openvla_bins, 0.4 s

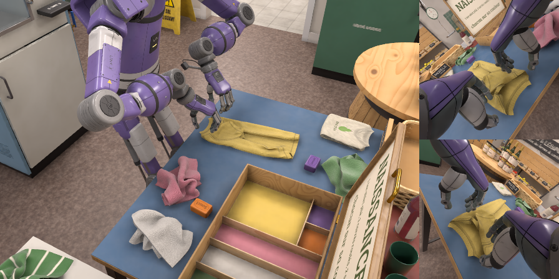R -18 -50 1327, 0 75 66, 100 -1 2, 38, tips 15 21 124, 21 76 126, 4 72 126, -12 73 122. L 30 -124 1409, 0 75 66, -69 -48 54, 34, tips 15 -22 124, 21 -71 125, 4 -72 125, -12 -72 122. Base. Camera 1699, 0 -75 -66

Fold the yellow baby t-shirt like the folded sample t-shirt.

129 131 127 128 126 120 114 128 125 128 128 129 128 128 131 128 128 131 128 128 133 125 124 144 137 92 128 128 128 128 128 128 128 128 128 128 128 128 128 128 128
